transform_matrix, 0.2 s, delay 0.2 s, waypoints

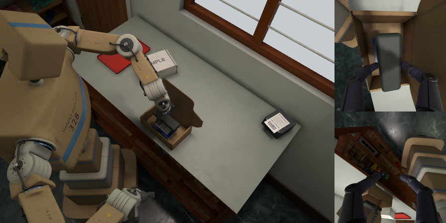R 343 -287 147, 14 31 -94, -99 0 -15, 45, tips 0 -31 146, 0 31 146. L 461 96 118, 12 13 -98, 71 68 18, 50, tips 0 33 145, 0 -33 146. Base. Camera 414 -541 1227, 4 52 -85, 100 -4 2
right matrix: 0.046 -0.989 0.138 0.343 -0.950 -0.001 0.313 -0.287 -0.309 -0.146 -0.940 0.147; gripper: 0.045; thumb: 0.000 -0.031 0.146; index: 0.000 0.031 0.146
left matrix: -0.693 0.710 0.123 0.461 0.721 0.682 0.126 0.096 0.005 0.176 -0.984 0.118; gripper: 0.050; thumb: 0.000 0.033 0.145; index: 0.000 -0.033 0.146
base: 0.000 0.000 0.000

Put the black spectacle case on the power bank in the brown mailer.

right matrix: 0.046 -0.989 0.138 0.343 -0.949 0.000 0.314 -0.287 -0.310 -0.146 -0.939 0.147
left matrix: -0.693 0.711 0.123 0.460 0.721 0.681 0.127 0.095 0.006 0.177 -0.984 0.060; gripper: 0.035; thumb: 0.000 0.016 0.141; index: 0.000 -0.007 0.138
base: 0.000 0.001 -0.001
